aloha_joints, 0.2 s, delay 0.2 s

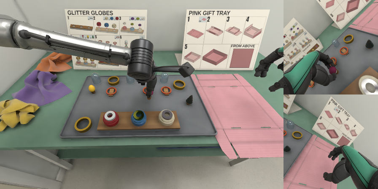R joints 139 98 -107 127 -105 79 -142, 454 -381 183, 0 0 -100, 99 -14 0, 49, tips 15 15 125, 24 79 126, 6 79 126, -10 41 66, -21 39 59. L joints 122 24 -109 113 65 -67 88, 498 -31 89, 0 0 -100, -99 17 0, 19, tips 15 -29 124, 24 -64 126, 6 -64 125, -9 -40 58, -21 -40 53. Torso joints 175. Base. Head 0 35. Camera 180 0 416, 68 0 -74, 0 -100 0
[2.138, 0.414, -1.909, 1.969, 1.126, -1.171, 1.539, 0.20, 0.015, -0.029, 0.124, 0.024, -0.064, 0.126, 0.006, -0.064, 0.125, -0.009, -0.040, 0.058, -0.021, -0.040, 0.053, 2.429, 1.706, -1.872, 2.209, -1.828, 1.375, -2.484, 0.51, 0.015, 0.015, 0.125, 0.024, 0.079, 0.126, 0.006, 0.079, 0.126, -0.010, 0.041, 0.066, -0.021, 0.039, 0.059, 0.175, 0.000, 0.000, 0.000, -0.002, 0.612]

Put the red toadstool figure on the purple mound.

[2.196, 0.334, -1.839, 2.006, 1.211, -1.304, 1.681, 0.05, 0.017, -0.040, 0.121, 0.023, -0.057, 0.124, 0.006, -0.058, 0.123, -0.009, -0.041, 0.057, -0.021, -0.041, 0.051, 2.426, 1.709, -1.876, 2.209, -1.831, 1.371, -2.485, 0.52, 0.015, 0.015, 0.125, 0.024, 0.079, 0.126, 0.006, 0.079, 0.126, -0.010, 0.041, 0.066, -0.021, 0.039, 0.060, 0.176, 0.000, 0.000, 0.000, -0.004, 0.614]
